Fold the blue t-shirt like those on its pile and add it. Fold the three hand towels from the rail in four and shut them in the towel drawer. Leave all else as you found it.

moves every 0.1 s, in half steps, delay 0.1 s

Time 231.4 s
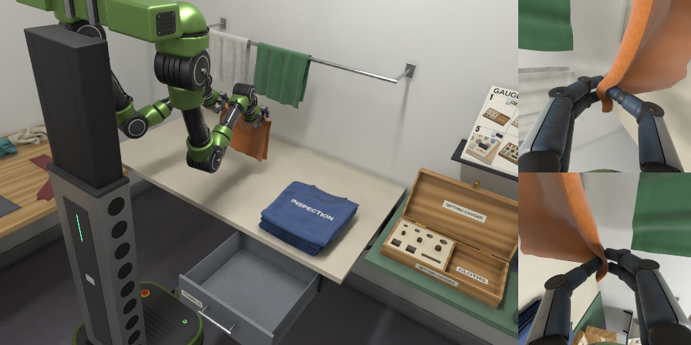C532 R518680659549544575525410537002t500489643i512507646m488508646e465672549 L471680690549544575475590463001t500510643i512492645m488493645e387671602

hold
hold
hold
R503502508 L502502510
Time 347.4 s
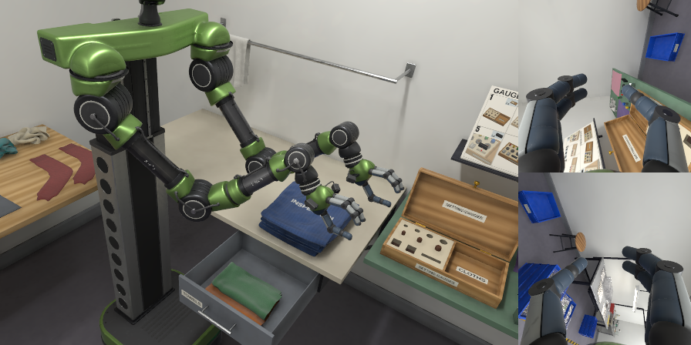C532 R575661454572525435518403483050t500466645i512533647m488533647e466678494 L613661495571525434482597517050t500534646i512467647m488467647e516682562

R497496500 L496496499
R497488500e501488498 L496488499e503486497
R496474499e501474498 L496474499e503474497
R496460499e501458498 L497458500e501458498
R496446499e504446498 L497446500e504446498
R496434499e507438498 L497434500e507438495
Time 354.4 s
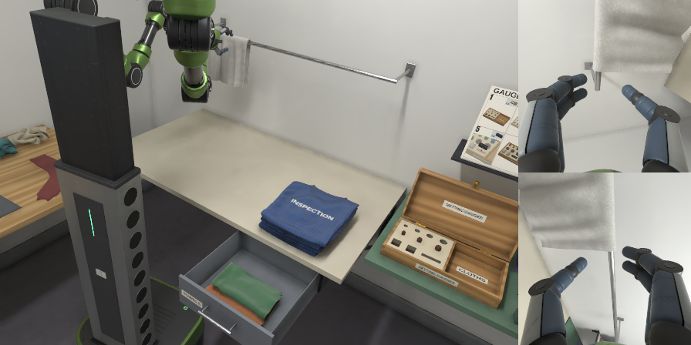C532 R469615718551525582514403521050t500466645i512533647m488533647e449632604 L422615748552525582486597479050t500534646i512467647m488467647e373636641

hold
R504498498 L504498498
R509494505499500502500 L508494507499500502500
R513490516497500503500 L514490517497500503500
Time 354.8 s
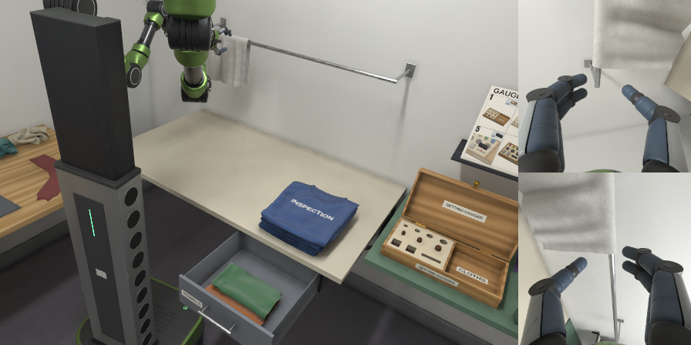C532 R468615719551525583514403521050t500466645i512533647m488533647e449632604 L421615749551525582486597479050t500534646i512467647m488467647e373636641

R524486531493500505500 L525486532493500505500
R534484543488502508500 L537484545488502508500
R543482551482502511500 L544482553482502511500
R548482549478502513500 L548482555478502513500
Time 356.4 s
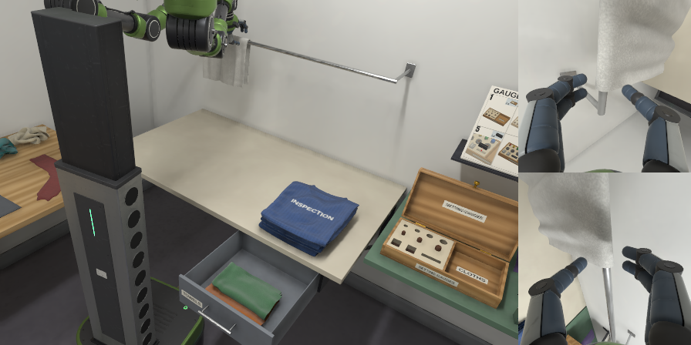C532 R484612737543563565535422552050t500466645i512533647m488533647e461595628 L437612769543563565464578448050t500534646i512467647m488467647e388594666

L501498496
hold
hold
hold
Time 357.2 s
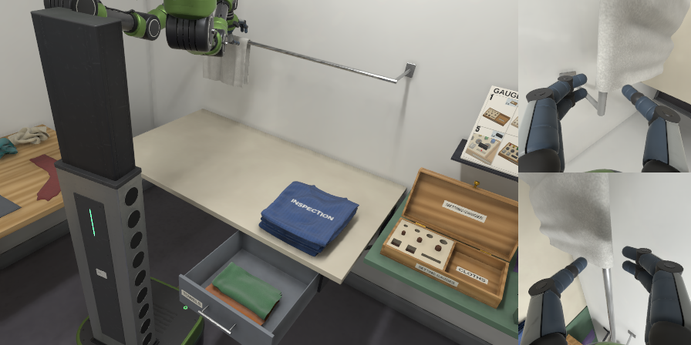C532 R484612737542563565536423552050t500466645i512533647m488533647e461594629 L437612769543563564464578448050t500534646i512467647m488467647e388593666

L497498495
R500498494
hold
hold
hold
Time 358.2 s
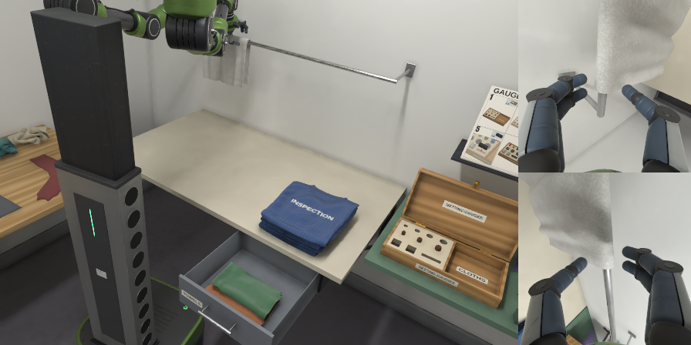C532 R484613738543563565536423552050t500466645i512533647m488533647e461593629 L438613770543563564464578448050t500534646i512467647m488467647e388592667

R511512509 L513514509
R511512509 L512512510
R511512509 L511512509
R511512509 L511512509
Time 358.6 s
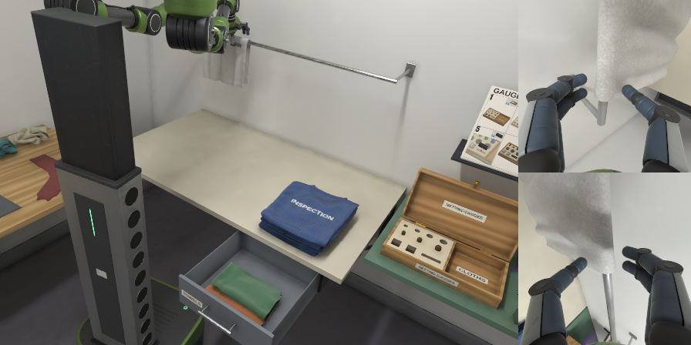C532 R486615740543563564536423552050t500466645i512533647m488533647e462591630 L441616772544563564464577448050t500534646i512467647m488467647e389588668

R511512509 L509510508
L506508502
R506504500 L503504500
hold
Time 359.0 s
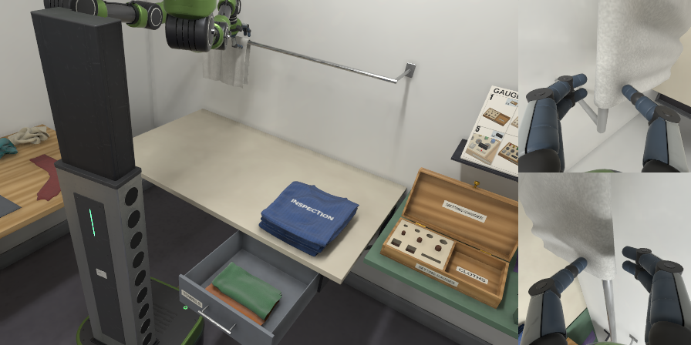C532 R488618743543563564536423552050t500466645i512533647m488533647e463587631 L442618775544563564464577448050t500534646i512467647m488467647e390582669

L498498493
hold
hold
Rt500503500i500498500m500498500 Lt500497500i500503500m500503500
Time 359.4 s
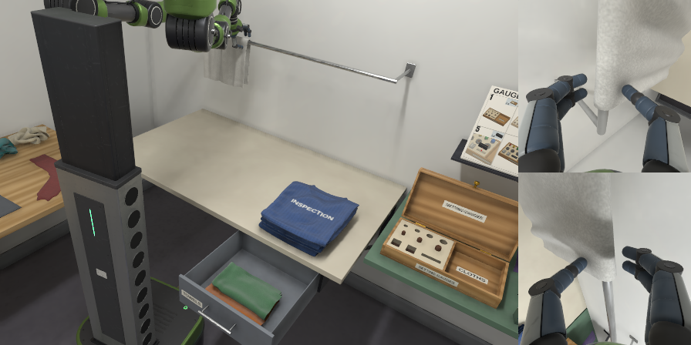C532 R488618743543563564536423552050t500466645i512533647m488533647e463587631 L442618775544563564464577448050t500534646i512467647m488467647e390581669

Rt500505500i500495500m500495500 Lt500495500i500505500m500505500
Rt500505500 Lt500495500i500505500m500506500
Rt500505500i500495500m500495500 Lt500495500i500505500m500506500
Rt500505500i500495500m500495500 Lt500495500i500505500m500506500
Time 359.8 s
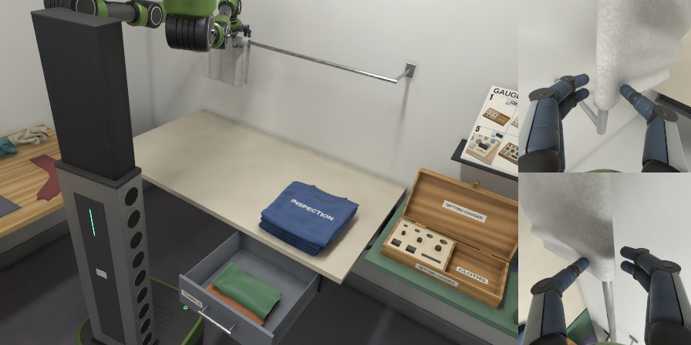C532 R488618743543563564536423552043t500470646i512529647m488530647e463587631 L442618775544563564464577448042t500530646i512471647m488471647e390581669

Rt500505500i500495500m500495500 Lt500495500i500505500m500506500
Rt500505500i500495500m500495500 Lt500495500i500505500m500506500
Rt500505500i500495500m500495500 Lt500495500i500505500m500506500
Rt500505500i500495500m500495500 Lt500495500i500505500m500506500
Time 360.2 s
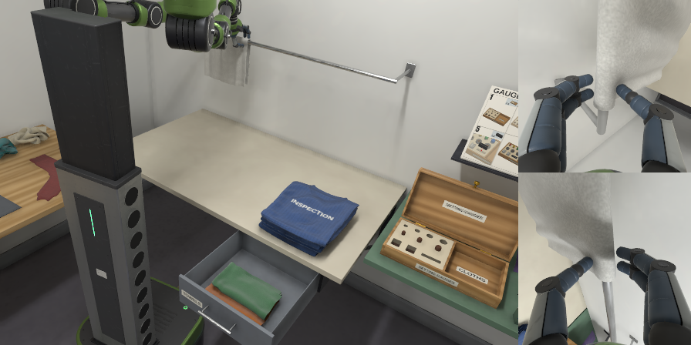C532 R488618743543563564536423552032t500475646i512524647m488524647e463587631 L442618775544563564464577448031t500525646i512476647m488478647e390582669

Rt500505500i500495500m500495500 Lt500494500i500505500m500506500
Rt500505500i500495500m500495500 Lt500494500i500505500m500506500
Rt500506500i500495500m500495500 Lt500494500i500505500m500507500
Ri500494500m500494500 Lt500498499i500506500m500508499
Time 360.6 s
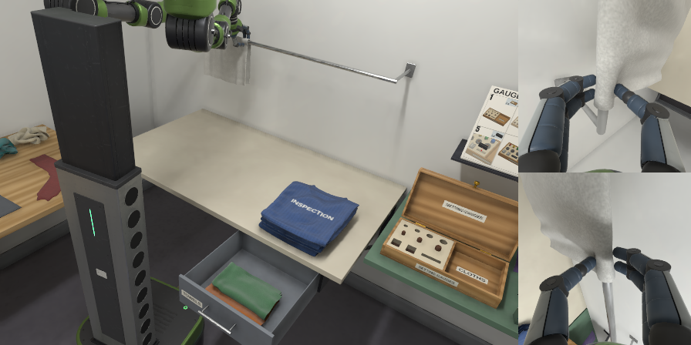C532 R488618743543563564536423552024t500480646i512520647m488520647e463587631 L442618775544563564464577448022t500521646i512481647m488482648e390582669

Rt500502499i500493499m500493499 Li500506500m500509499
Ri500492499m500492499 Li500507499m500504498
Rt500506498i500496498m500496498 Li500508499
Rt500510497i500494498m500494498 Lt500497499i500509499
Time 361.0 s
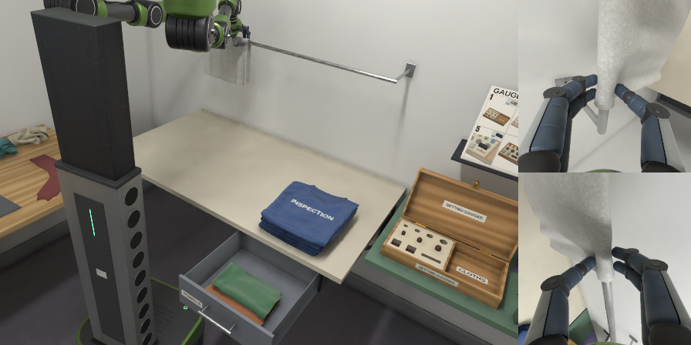C532 R488617743543563565536422552023t500479647i512518648m488519648e463587631 L442618775544563564464578448021t500522646i512483648m488484649e390581669

Rt500514496i500492497m500492497 Lt500495499i500506498m500508498
Ri500491497m500491497 Lt500492497i500508496m500511497
Lt500489496i500510495m500513496
Rt500512496
hold
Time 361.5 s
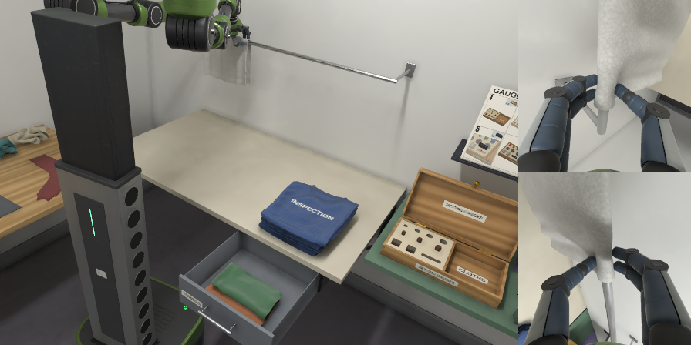C532 R488618743543563564536423552021t500481646i512519647m488519647e463587631 L442618775544563564464578448020t500521646i512484648m488484648e390581669

hold
hold
hold
hold
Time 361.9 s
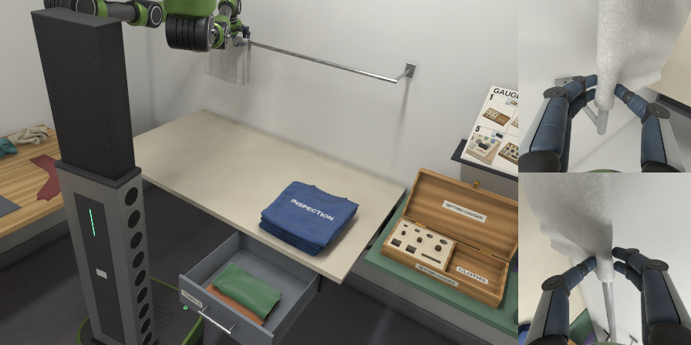C532 R488618743543563564536423552021t500481646i512519647m488520647e463587631 L443618775544563564464578448019t500521645i512484648m488484648e390581669

hold
Rm500490497
hold
hold
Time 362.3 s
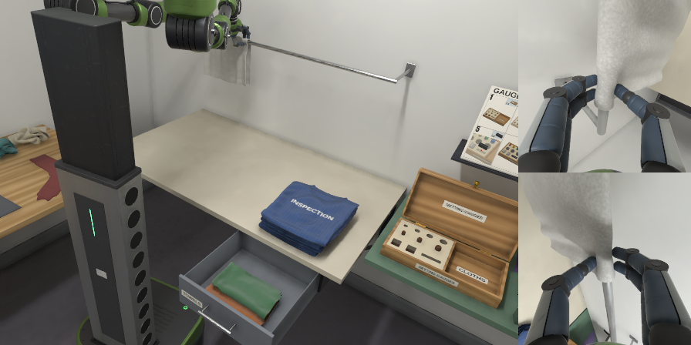C532 R488618743543563564536423552021t500481646i512519647m488520647e463587631 L443618775544563564464578448019t500520645i512484648m488484648e390581669

hold
hold
hold
hold
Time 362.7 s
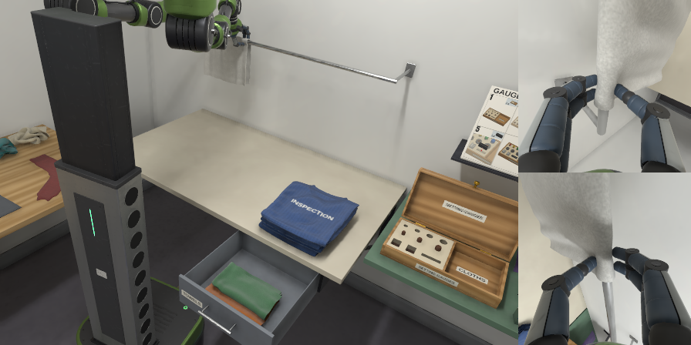C532 R488618743543563564536423552021t500481646i512519647m488519647e463587631 L443618775544563564464578448019t500520645i512484648m488484648e390581669

R501498493 L496494489
R499496492 L496492486
R498494490 L493490483
R496492486 L492488482
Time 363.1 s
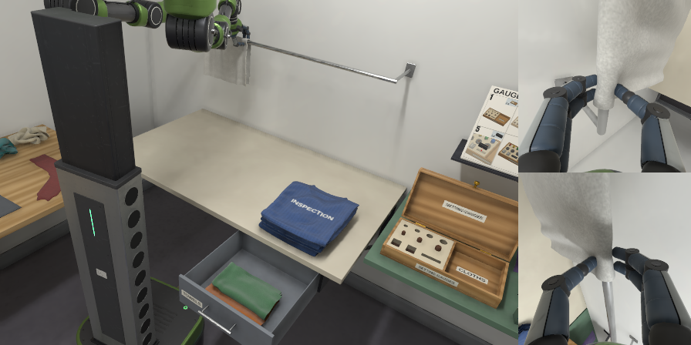C532 R488618743543563564536423552020t500482646i512519647m488519647e463587631 L442618775544563564464578448019t500520645i512484648m488484648e390582669

R495490485 L490486481
R495490485 L490486481
R495490485 L491486479
R495490485 L492488482
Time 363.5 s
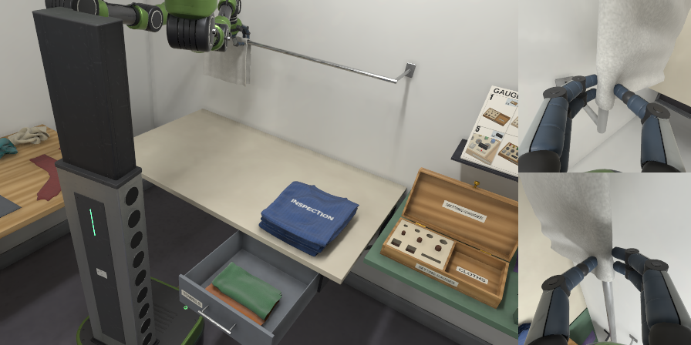C532 R488617742543564564536423552019t500482646i512518647m488518647e462589630 L442617775544563564464577448020t500520645i512484648m488484649e390585668

L493492486
R500498494i500495498 L497498492
R501500498i500496499m500495499
R501500498t500504499 L500502497i500504499
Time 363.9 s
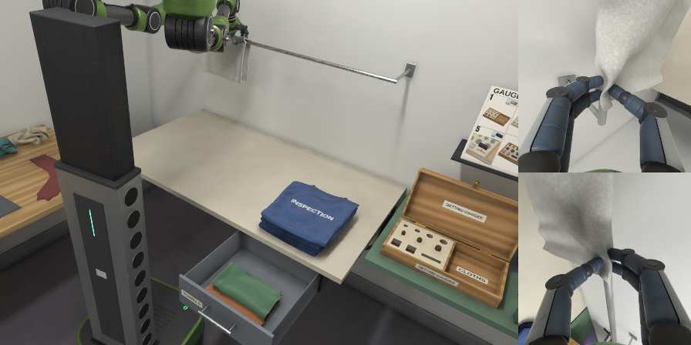C532 R486615740543563565536422552006t500490643i512512645m488513646e462590630 L440615772544563564464578448005t500513643i512491645m488492646e390587668

R500498494
Ri500496499 L498500493
R500496494
R500496494t500505498m500495498 L498500493t500497499
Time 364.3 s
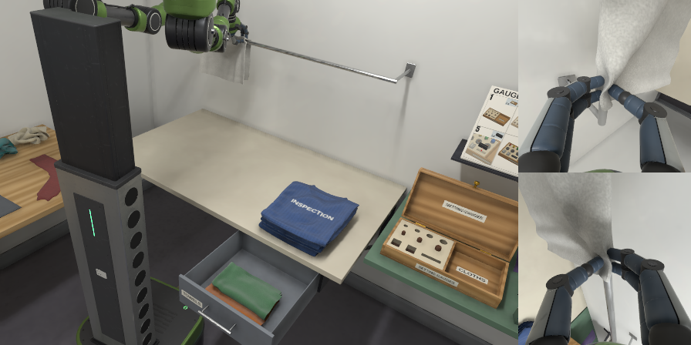C532 R486615740543563564536423552005t500490644i512511645m488513646e462590630 L440615772544563564464578448005t500513643i512491645m488492645e389587668

R498496493 L498498493
R498496493i500496499
R498496493 L498498493
R499496492 L499496492
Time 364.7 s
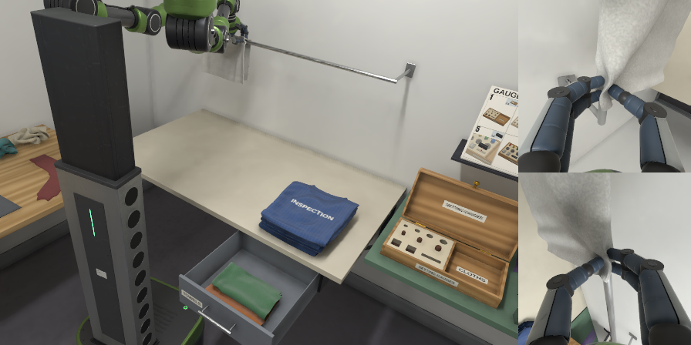C532 R486615740543563564536423552004t500490644i512511646m488512646e462591630 L440615772544563564464578448004t500513643i512492645m488493645e389588668

R498496490 L498496490
hold
R497494492 L497496492
L497494492
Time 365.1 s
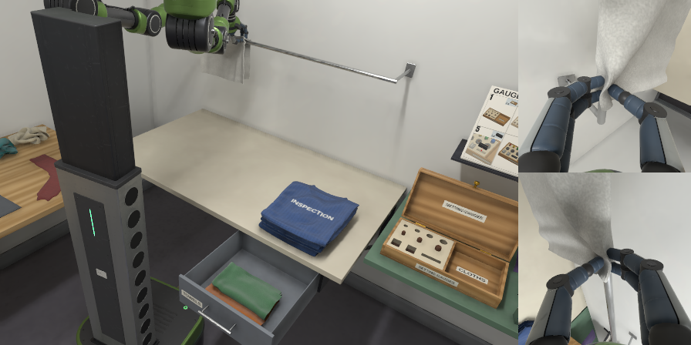C532 R486615740543563564536423552004t500490644i512511646m488512645e462591630 L440615771544563564464577448004t500513643i512492645m488493645e389589667

R497494492 L497492492
R498494490m500496499 L498492490
R498494490 L498492490
R498492490 L496492489m500504499
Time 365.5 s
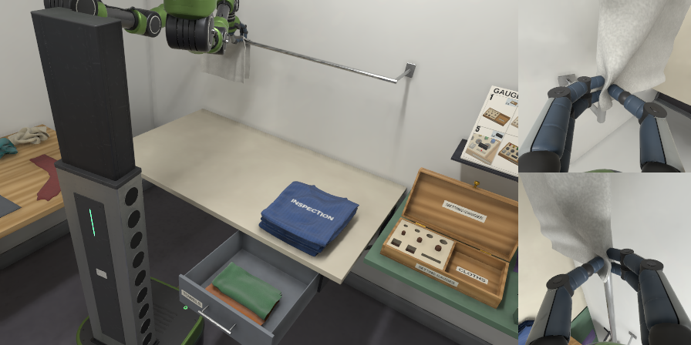C532 R486614739543563564536423552004t500490644i512511646m488511645e462592629 L440614771544563564464577448004t500513643i512492645m488493645e389590667

R498494490
hold
hold
Lt500496499i500504499
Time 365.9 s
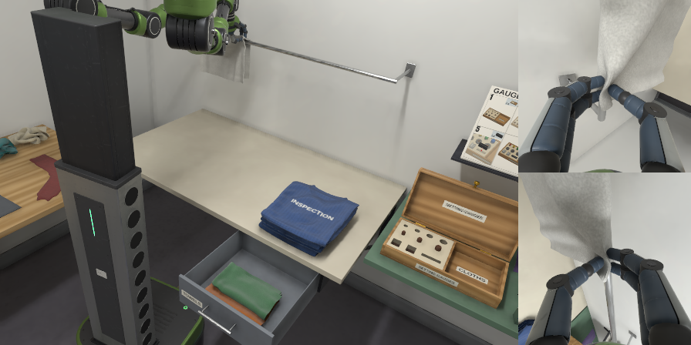C532 R485614738543563564536423552004t500490644i512511646m488511646e461593629 L439614770544563564464578448003t500513643i512492645m488494646e389591667

hold
hold
Lm500504498
hold
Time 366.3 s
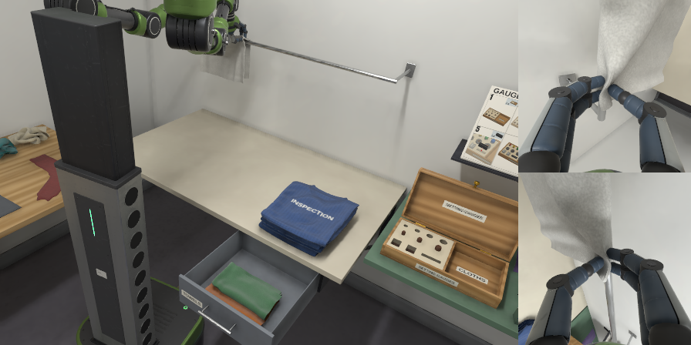C532 R485614738543563564536423552004t500490644i512511646m488511646e461593629 L439614770544563564464577448003t500513643i512492645m488494646e389591667

hold
hold
hold
hold
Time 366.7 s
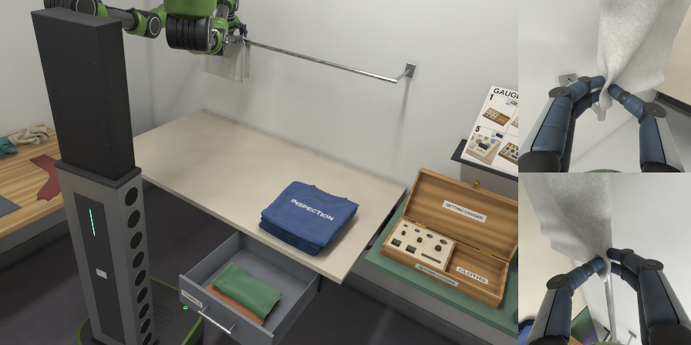C532 R485614738543563564536423552004t500490644i512511646m488511646e461593629 L439614770544563564464577448003t500513643i512492646m488494646e389591667

hold
hold
hold
hold
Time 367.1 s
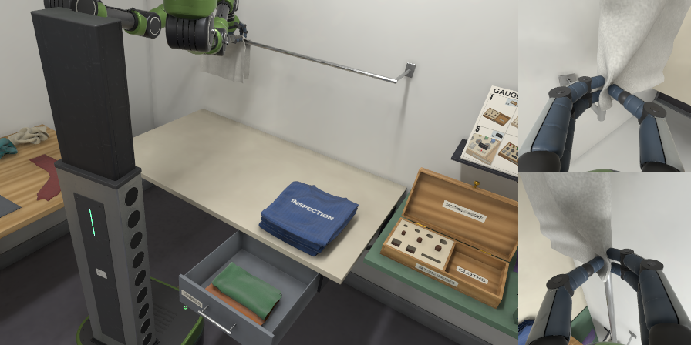C532 R485614738543563564536423552004t500490644i512511646m488511646e461593629 L439614770544563564464577448003t500513643i512492646m488494646e389591667

hold
Rt500509496i500492497m500493497 Lt500492497i500507497m500508497
R500498494501500498500t500512494i500489496m500490496 Lt500488495i500510495m500511495
R496494489505500497500t500513494 L496494489504500498500
R490492481511500494500m500490496 L490490481510500495500t500488495i500510496
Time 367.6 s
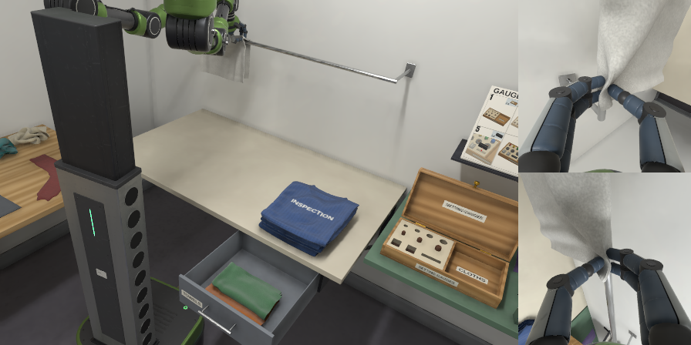C532 R485614738543563564536423552003t500491643i512510646m488511645e461593629 L439614770544563564464577448002t500512643i512493645m488494645e389591667

R484486470518500489500 L484486470518500489500
R479482460522500484500 L476480461524500484500
R475478452526500482500 L472480452527500481500
R474478451527500481500 L471478451527500481500m500511495
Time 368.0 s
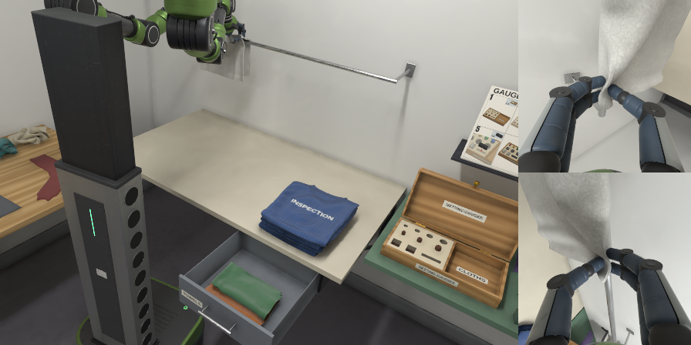C532 R483612736546556569532417546002t500491643i512510646m488510645e459602626 L437612767547556568468583454001t500512643i512493645m488494645e387601664

R472480450528500479500i500489495 L471478451528500479500
R474480451528502479500 L471478451530500481500
R472478444530502481500 L469478444530500481500
R468476439528500482500 L468476439528500482500
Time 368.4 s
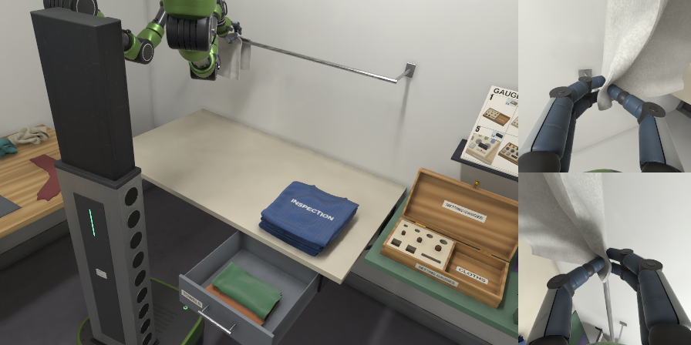C532 R479608728551540576523408533002t500492643i512511646m488511645e455616618 L433608761551540576477592467001t500511643i512493646m488494646e382617656

R465476430528500482500 L464474432527500481500
R462476428527500481500 L462474428527500481500
R462480425527502481500 L459478425527502481500
R460484424527502481500 L459484425527502484500
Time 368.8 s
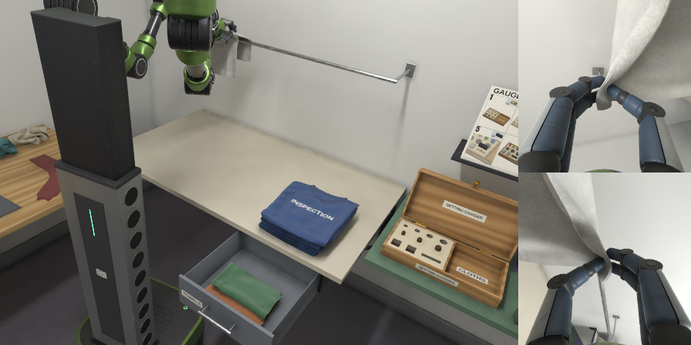C532 R474604719554523581513403519002t500492643i512511646m488511645e450627609 L427605751555523581487597481001t500511643i512493646m488494646e376630647

R462490422526500482500 L459490425526500482500i500511495
R462496422526500482500 L460496424524500484500
R463502423520500486500 L460502424520500486500
R463510423516500490500 L460508424516500490500
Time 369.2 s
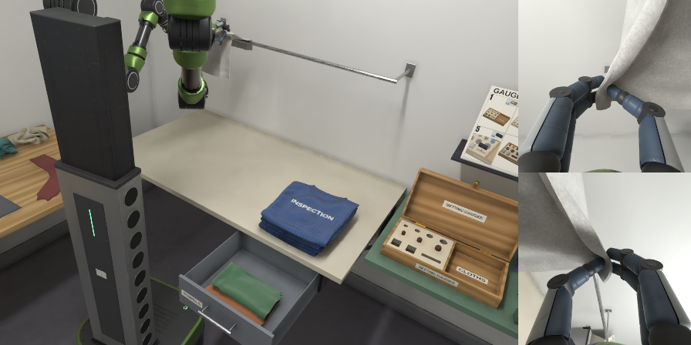C532 R467602708555506583504400505002t500492643i512511646m488511646e446638597 L420602740556506582496600495001t500511642i512493646m488494646e370641635

R465516425 L462514425511500494500
R466524426505500497500 L465522425
R474530430504498498500 L469530429504498498500
R480540435504498498500 L474540430504496498500
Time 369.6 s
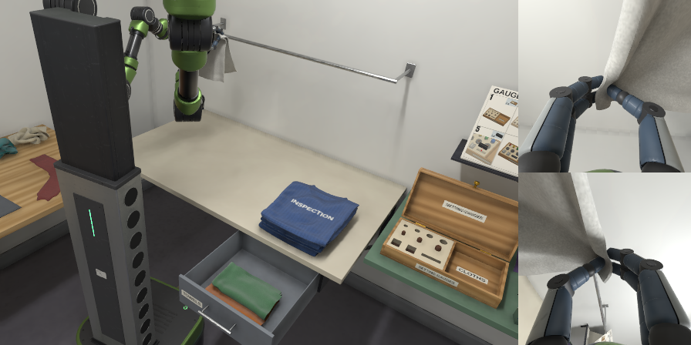C532 R461604696555498583499400498002t500492643i512511646m488511646e444645586 L414604728556498583501600502000t500511642i512492646m488494646e365648623

R488548440504496498500 L481548433
R497556445 L488554437503494497500
R505562451500496500500 L499560443500494500500
R512566458496494502500 L506566450496494502500
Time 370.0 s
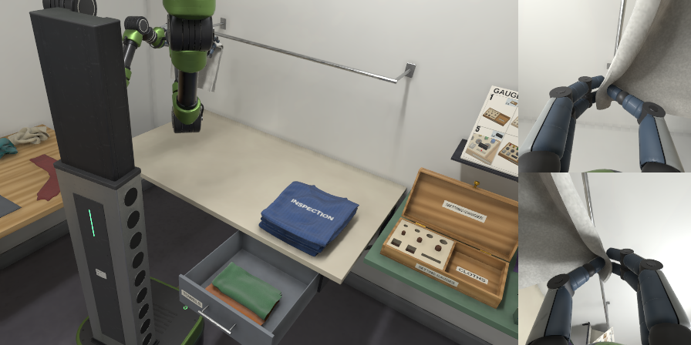C532 R458612687554496584498400496002t500492643i512511646m488511646e446650574 L410611718555496584501600504000t500511642i512492646m488494646e361654609

R520570467490494505500 L512570458492494506500
R527572475488494508500 L519572466488496508500
R533572483485494508500 L524572476485494508500
R536572492484494510500 L530572484484494510500
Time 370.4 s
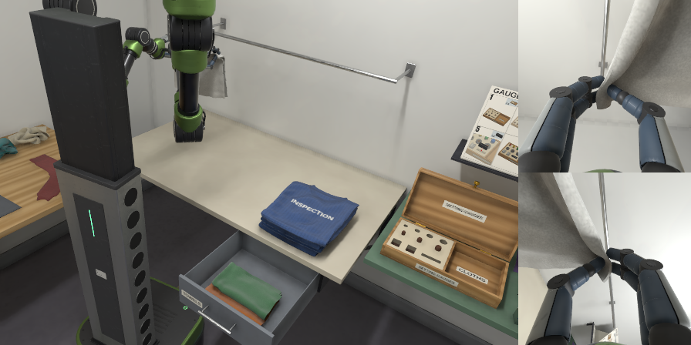C532 R461622681551500586500400500002t500492643i512511646m488511646e449654564 L411622711552500586499600500000t500511642i512492646m488494646e359656598

R544568498484494510500 L536568492484494510500
R547566506484496510500 L539566497484496510500
R551562512484496510500 L544562504484496510500
R552560519484494510500 L546558508484496510500
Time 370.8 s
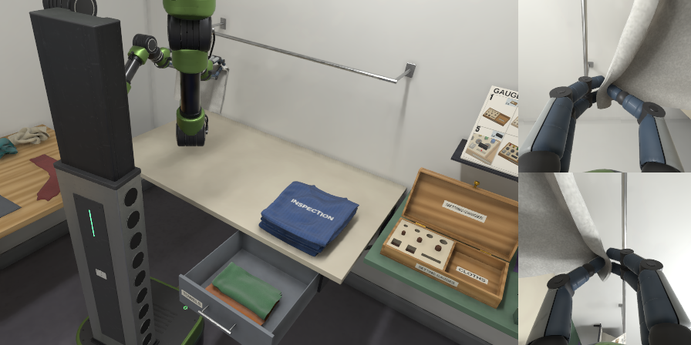C532 R467634681548510587505401509002t500492643i512511646m488511646e452655561 L417634710549510587494599491001t500511642i512493646m488494646e359656596

R554556523484494510500 L548554515484494510500
R556552527484494510500 L548554518482494508500
R556550530484494510500 L550550522482494508500
R556548533482496508500 L550548522482494508500
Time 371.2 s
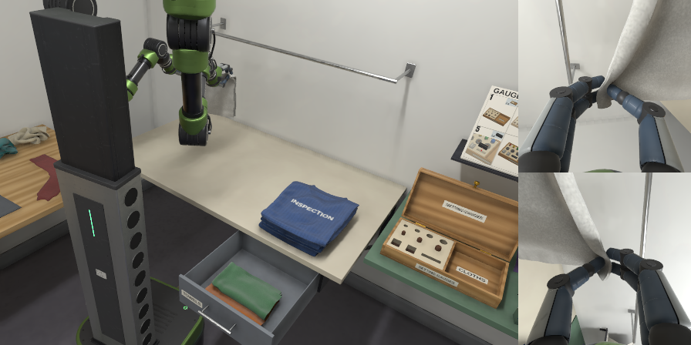C532 R475644685545520587510402518002t500492643i512511646m488511646e454654563 L424644712546521587490598482001t500511643i512493646m488494646e363655600

R557544536482496508500 L552544526484496510500
R557542538482494508500 L549542529482496508500
R557538541482494508500 L551538533482496508500
R559534545482494508500 L550534537482494508500
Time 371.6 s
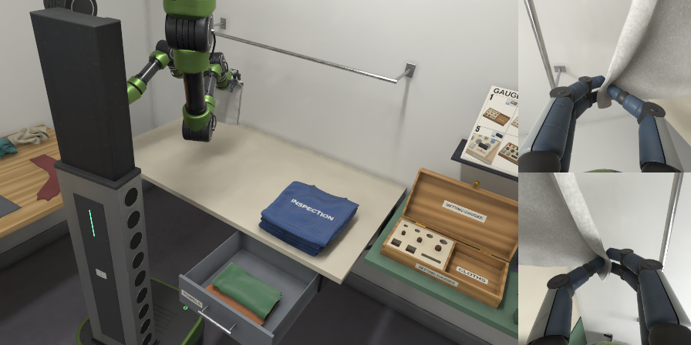C532 R484652691542531586514405527002t500492643i512511646m488511645e457653569 L432652717542531585486595473001t500511643i512493646m488494646e369653607

R556532548483494507500 L550530540482494508500
R556528548483496507500 L548528539483494507500
R547524543486496507500 L542522534486496507500
R537516534488496505500 L532516527488496505500
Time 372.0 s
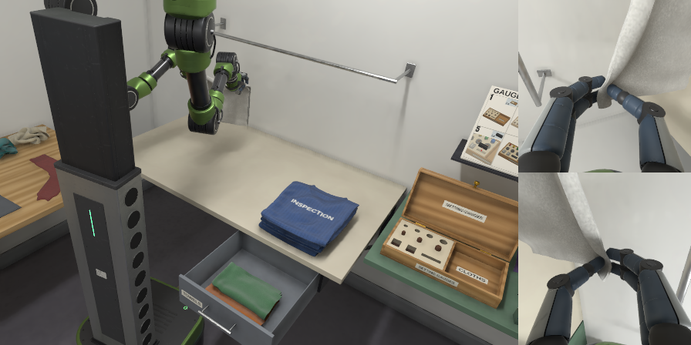C532 R493658699537540584517408536002t500492643i512511646m488511645e461649578 L440657723538541583482591463001t500511643i512493646m488494646e376649616

R523510520 L520508517
hold
R503500500499500502500
hold
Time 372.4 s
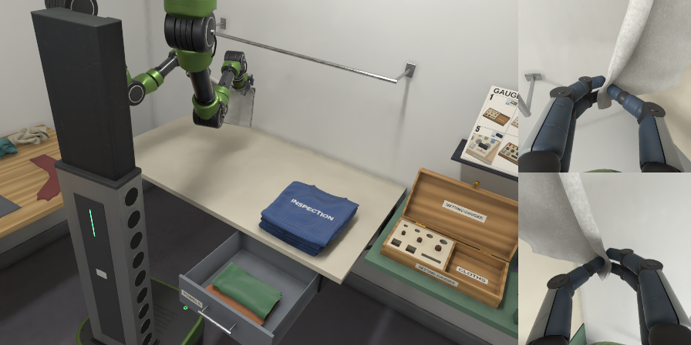C532 R498660703535545582518411542002t500492643i512510646m488510645e464646584 L444660727535546582481589458001t500511643i512493645m488494646e380646621

hold
hold
hold
hold
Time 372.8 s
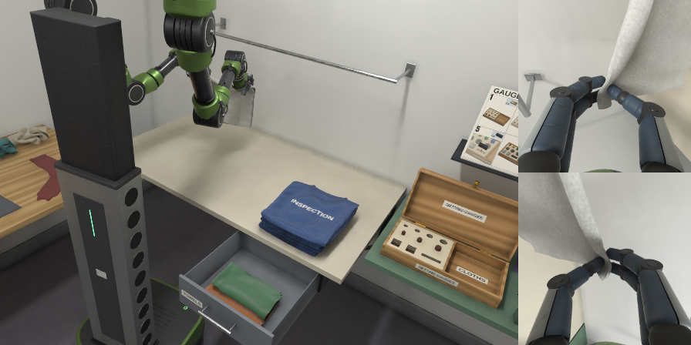C532 R498660703535546582519411542002t500492643i512510646m488510645e464646584 L444660727535546582481589458001t500511643i512493645m488494646e380645621

R498498499 L498500499
R497498500 L497502500
hold
L497500500
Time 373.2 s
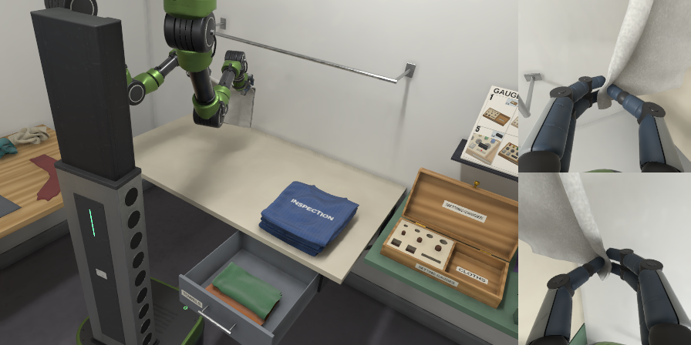C532 R498660703535546582519411542002t500492643i512510646m488510645e464646584 L444660727535546582481589458001t500511643i512493645m488494646e380645621

hold
hold
hold
R500500497
